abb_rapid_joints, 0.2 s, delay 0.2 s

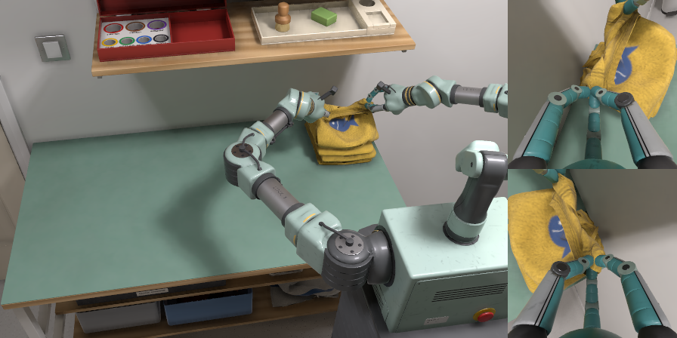R joints 105 27 -119 77 -88 22 -91, 735 -74 958, 62 50 -61, 69 -71 11, 2, tips 0 -6 147, 7 7 147, -9 4 146. L joints 88 33 -87 78 -112 44 -99, 732 93 958, 62 -51 -60, -69 -72 -11, 0, tips 0 6 147, 7 -7 146, -7 0 147. Torso joints 285. Base. Camera -551 503 1993, 70 -11 -70, -14 -99 1
T_ROB_R: MoveAbsJ [104.7,26.7,-119.1,76.8,-87.9,22.5,-90.8], vmax, fine, tool0;
T_ROB_R: g_MoveTo 1.5;
T_ROB_R: Set_thumb [0.0,-5.7,147.2];
T_ROB_R: Set_index [7.4,7.5,147.2];
T_ROB_R: Set_middle [-9.1,4.1,146.3];
T_ROB_L: MoveAbsJ [87.9,32.7,-87.5,78.1,-111.8,44.4,-99.3], vmax, fine, tool0;
T_ROB_L: g_MoveTo 0.0;
T_ROB_L: Set_thumb [0.0,5.9,147.2];
T_ROB_L: Set_index [7.3,-7.3,146.3];
T_ROB_L: Set_middle [-7.2,0.1,147.3];
Set_torso [284.9];
Set_base [0.0,0.0,0.0];

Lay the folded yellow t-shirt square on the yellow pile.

T_ROB_R: MoveAbsJ [98.7,24.8,-114.4,68.4,-84.2,22.0,-105.7], vmax, fine, tool0;
T_ROB_R: g_MoveTo 32.8;
T_ROB_R: Set_thumb [0.0,21.5,128.5];
T_ROB_R: Set_index [-23.2,-13.7,119.6];
T_ROB_R: Set_middle [21.4,-12.5,121.3];
T_ROB_L: MoveAbsJ [85.5,29.4,-87.0,70.0,-108.3,39.9,-110.2], vmax, fine, tool0;
T_ROB_L: g_MoveTo 35.4;
T_ROB_L: Set_thumb [0.0,-21.2,128.0];
T_ROB_L: Set_index [-21.7,12.8,120.3];
T_ROB_L: Set_middle [26.5,15.3,118.7];
